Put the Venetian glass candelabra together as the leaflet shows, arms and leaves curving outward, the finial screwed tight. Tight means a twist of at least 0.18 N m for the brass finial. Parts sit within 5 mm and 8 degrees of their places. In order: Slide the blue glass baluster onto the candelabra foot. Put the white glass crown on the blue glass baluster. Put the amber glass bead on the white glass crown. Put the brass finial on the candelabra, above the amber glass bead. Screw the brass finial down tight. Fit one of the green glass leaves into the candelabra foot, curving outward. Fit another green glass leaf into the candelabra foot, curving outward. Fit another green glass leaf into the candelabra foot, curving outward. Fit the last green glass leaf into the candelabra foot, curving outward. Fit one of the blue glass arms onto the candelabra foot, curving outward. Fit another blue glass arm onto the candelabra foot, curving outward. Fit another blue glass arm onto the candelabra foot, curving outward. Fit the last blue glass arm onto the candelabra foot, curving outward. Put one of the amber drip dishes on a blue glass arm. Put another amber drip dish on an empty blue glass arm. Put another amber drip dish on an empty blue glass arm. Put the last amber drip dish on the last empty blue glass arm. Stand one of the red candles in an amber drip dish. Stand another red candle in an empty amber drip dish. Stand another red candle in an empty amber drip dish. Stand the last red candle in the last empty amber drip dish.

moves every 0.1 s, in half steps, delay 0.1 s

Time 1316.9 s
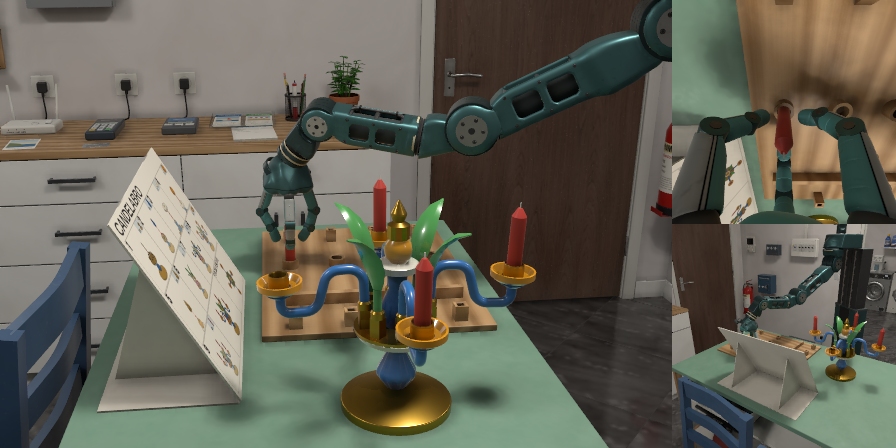C519 R479626595500600500591500459040t500472652i524514652m475514652e560570575

hold
hold
Rt500505500i496498500m503498500
Ri496498500m503498500
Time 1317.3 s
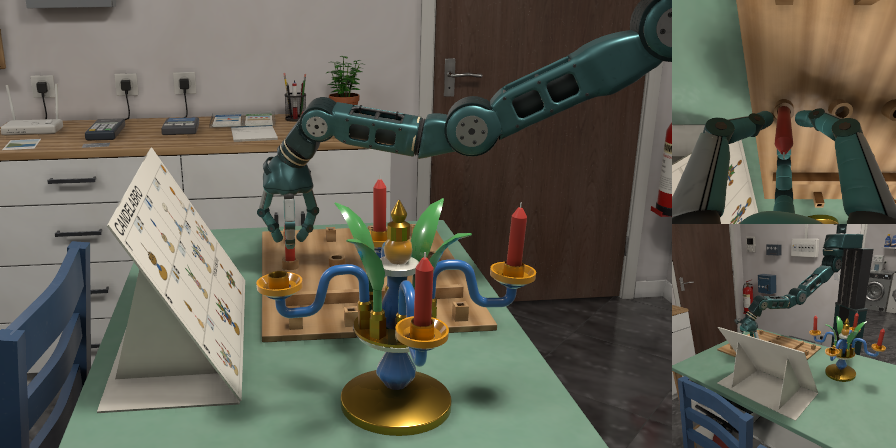C519 R479626595500600500591500459032t500477652i521512652m478513652e560570575

Rt500504500i496498500
Rt500504500i496498500m503498500
Rt500504500i496498500m503498500
Rt500504500i496498500
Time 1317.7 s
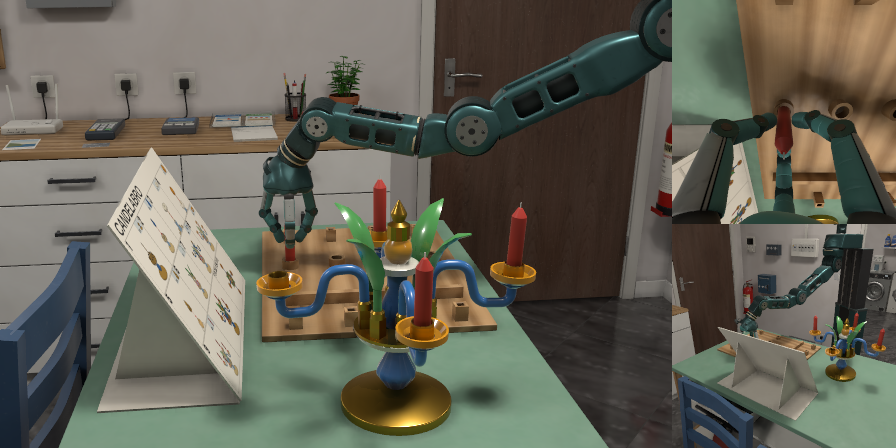C519 R479626595500600500591500459023t500482652i517510652m481511652e560570575

Rt500504500i496498500m503498500
Rt500505500i496498500m503498500
Rt500505500i496497500m503498500
Rt500504497i493496496m506497497
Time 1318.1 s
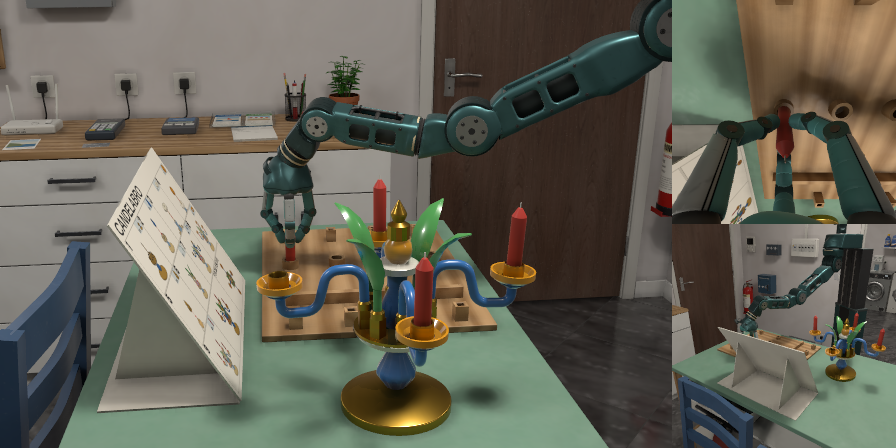C519 R479626595500600500591500459016t500486653i514508653m483510652e560570575

Rt500513492i482489488m517490490
Rt500522486i472484478m528484480
Rt500523485i471483476m529483478
R500490500t500522486i471484477
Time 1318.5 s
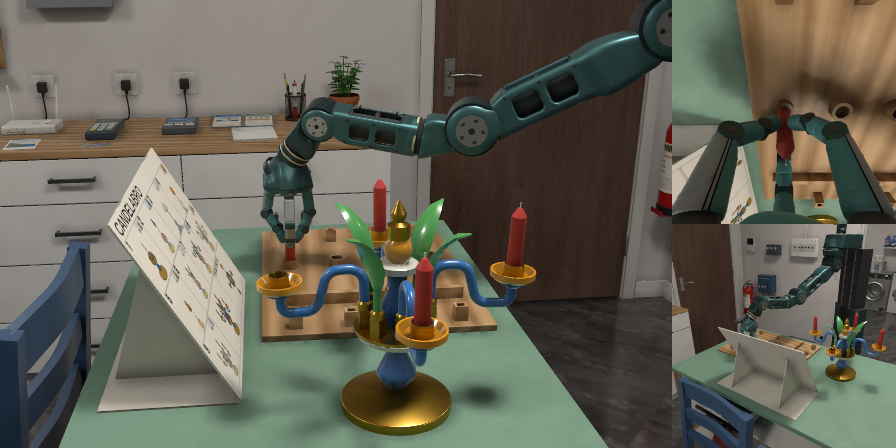C519 R479626595500600500591500459012t500488651i512507652m485509651e560570575

R500476500i472484478
R500464500t500521487
R500458500
R501450506498502500500
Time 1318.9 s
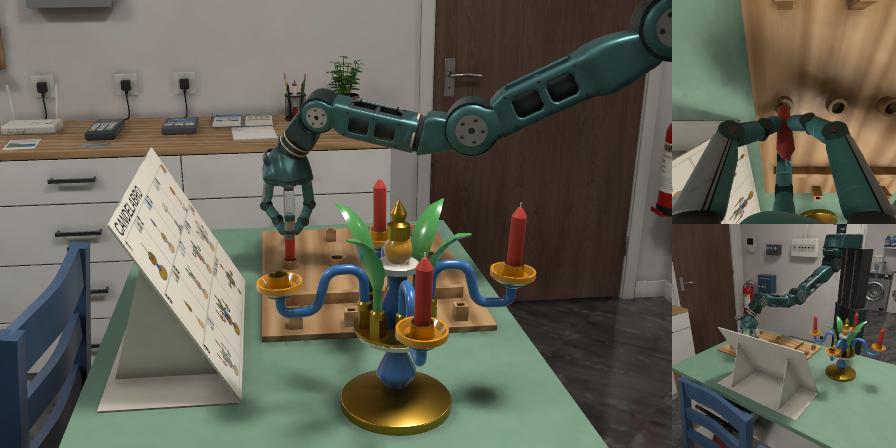C519 R479621595500600500591500459012t500488651i511507651m485509651e560569575

R502438516500504500500
R503424532500506500500
R505414542500510498500
R509410551500512498500
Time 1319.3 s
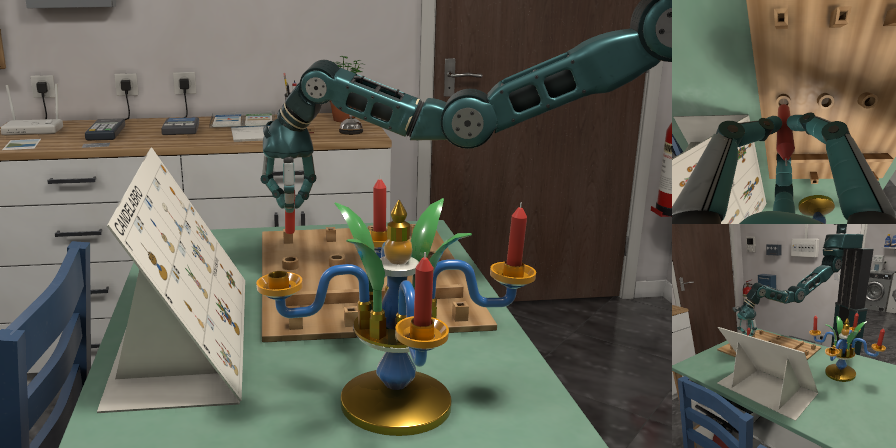C519 R479608599499600500590501456012t500488651i511507651m485509651e559567577

R512410555500514500500
R515412558500516500500
R517412560500516500500
R519414559500516500500
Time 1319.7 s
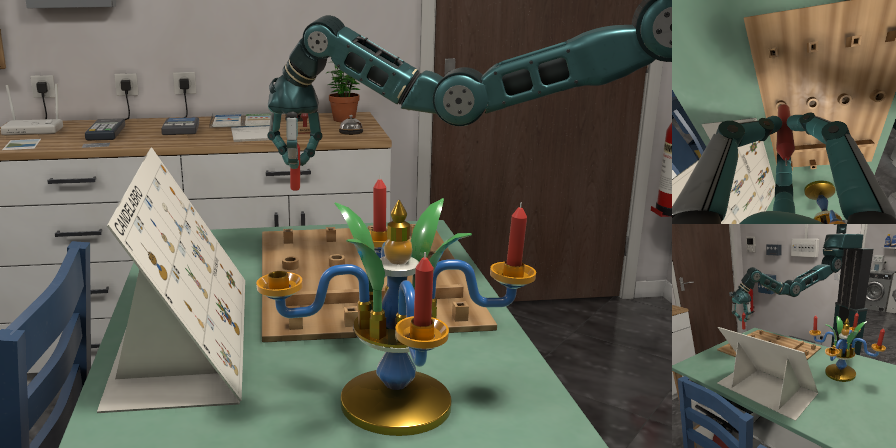C519 R482590610499600500585500447012t500488651i511507651m485509651e556558583

R523418556500514500500
R524428550500514500500
R521440540500512500500
R514460528500508500500i471485478m529483478
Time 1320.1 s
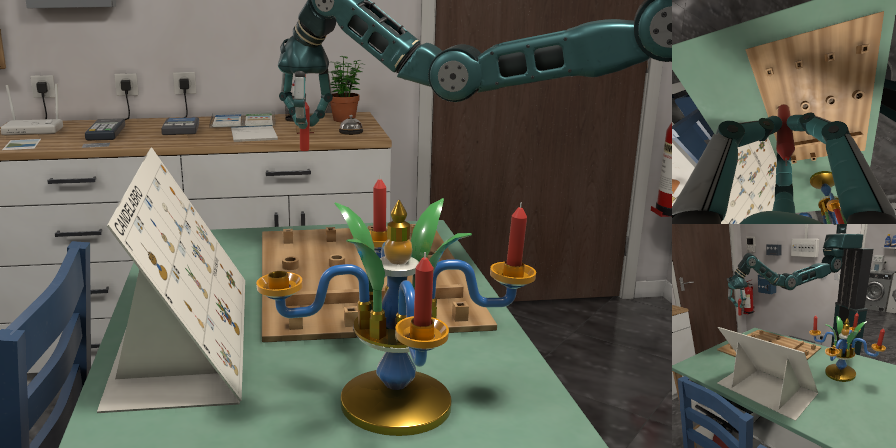C519 R486574621499600500579501438012t500488651i511507651m485509651e555549590

Ri471485478
Ri471485478
Ri471485478
Ri471485478
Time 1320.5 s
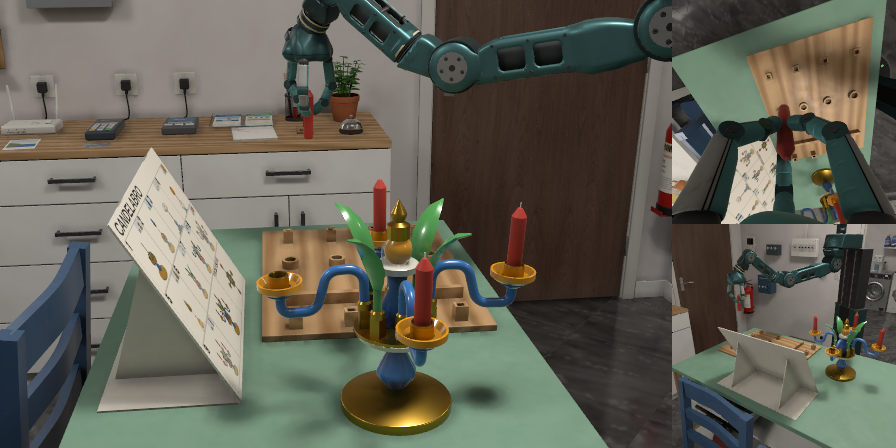C519 R488570624499600500577501437012t500488651i511507651m485509651e555546592

Ri471485478
Ri471485478 B500500499
Ri471485478 B496500492
Ri471486478 B489500478
R505498503t500520488i471486478 B480501461
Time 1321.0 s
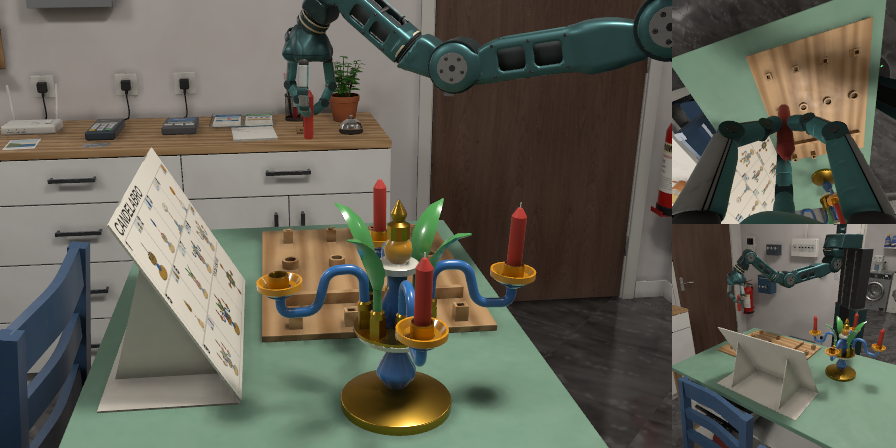C519 R488570624499600500577501436012t500488651i511507651m485509651e556546592

Ri471486478m530483478 B474501448
Ri471486478m530483478 B468502438
R506496499i471486478m530483478 B465502432
R502498500i471486478m530483478 B463502428
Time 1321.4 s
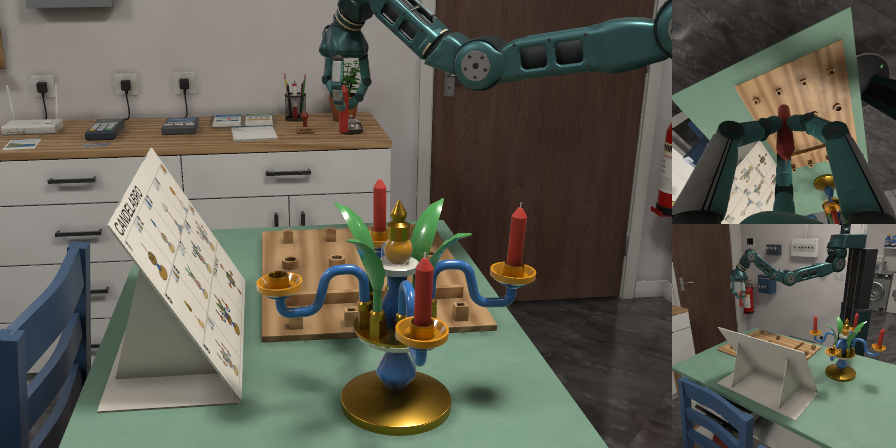C519 R509570642499600500567501426012t500488651i511507651m485509651e571546601

Ri471486478m530483478 B464502429
Ri471486478m530483478 B467502433
Ri471486478m530483478 B471502441
R498502500i471486478m530483478 B478501455
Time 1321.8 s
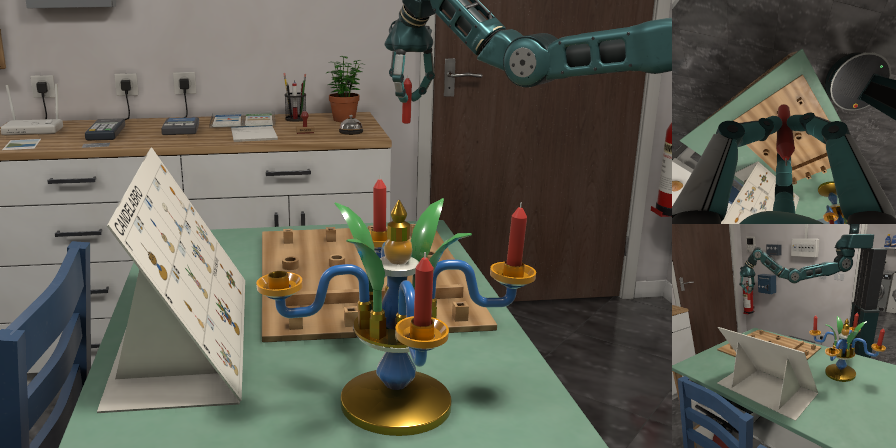C519 R543570661499600500551501414012t500488651i511507651m485509651e595546608

Ri471486478m530483478 B485501470
R491502498i471486478m530483478 B493500486
R489504498i471486478m530483478
Ri471486478m530483478
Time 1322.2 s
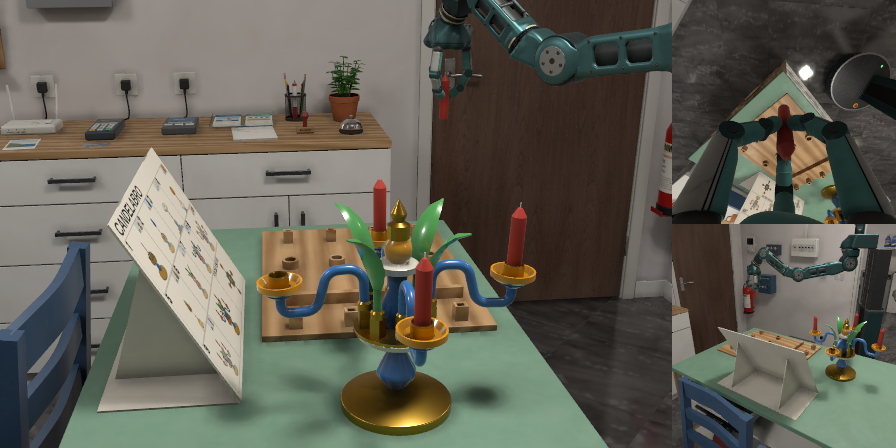C519 R560570667499600500542501409012t500488651i511507651m485509651e606546610

Ri471486478m530483478
Ri471486479m530483478
Ri471486479m530483478
Rt499520488i471487478
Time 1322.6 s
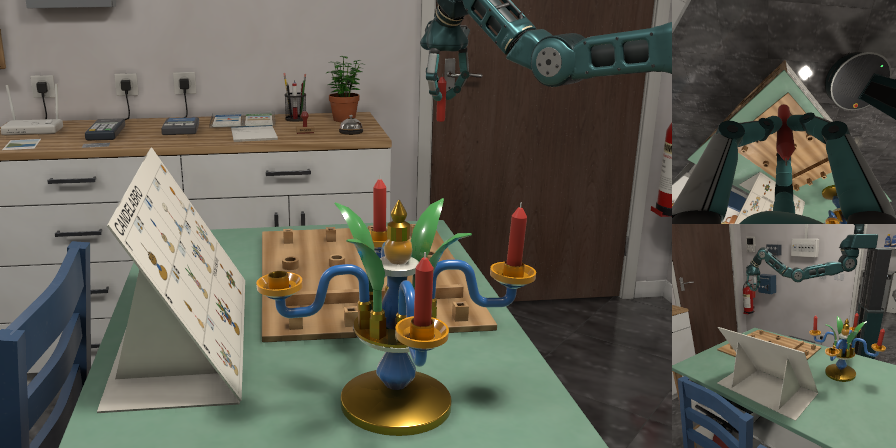C519 R558571667499600500542501409012t500488651i511507651m485509651e606546610

Rt499520488i471487478
R498500500t499520488i471487478m530483477
Rt499520488i470487478m530483477
Rt499520488i470487478m530483477
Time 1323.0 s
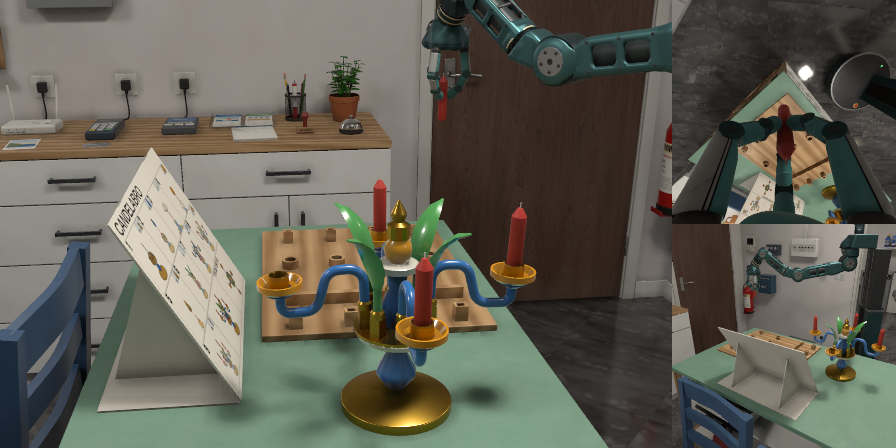C519 R559570667499600500542501409012t500488651i511507651m485509651e606546610

Rt499520488i470487478m530483477 B498500503
Rt499520488i470487478m530483477 B489500513
Rt499520488i470487478m530483477 B476499530
R500496492t499520488i470487478m530484477 B463498548
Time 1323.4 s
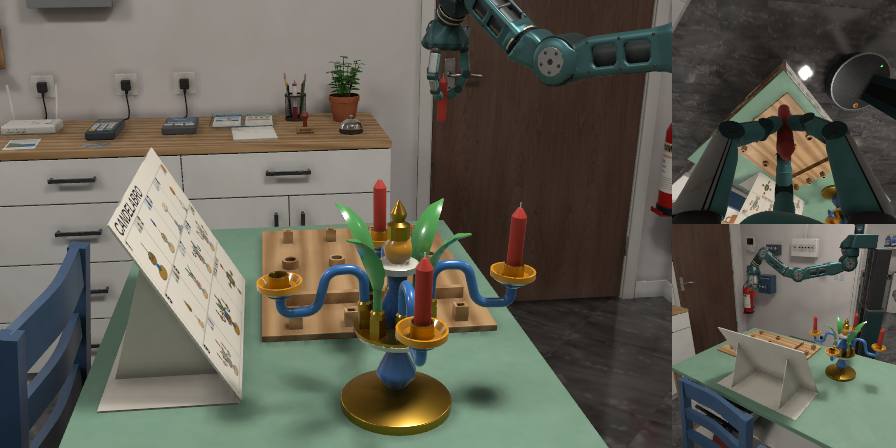C519 R558571666499600500543500410012t500488651i511507651m485509651e606546608

Rt499520488i470487478m530484477 B452497561
R503492485t499520488i470487478m530484477 B444496569
Rt499520488i470487478m530484477 B440496573
Rt499520488i470487478m530484477 B440496574
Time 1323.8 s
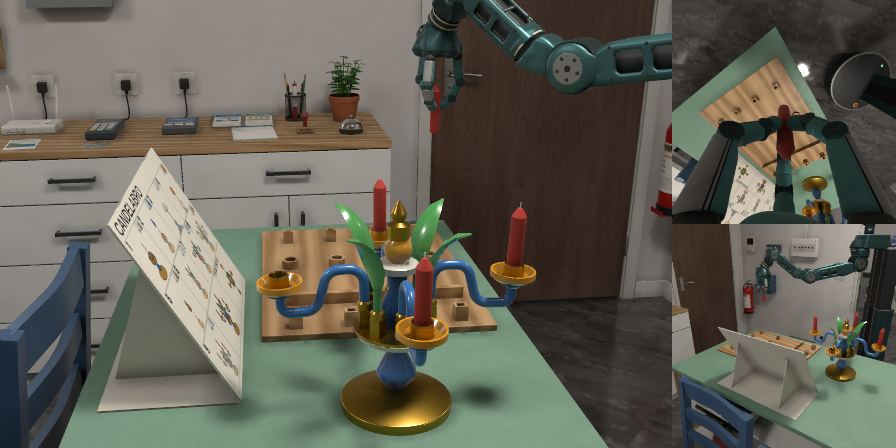C519 R550570631499600500557501418012t500488651i511507651m485509651e607546582

Rt499520488i470487478m530484477 B443496570
Rt499520488i470487478m530484477 B450497563
Rt499520488i470487478m530484477 B459498549
R497502505t499520488i470487478m530484477 B470499535
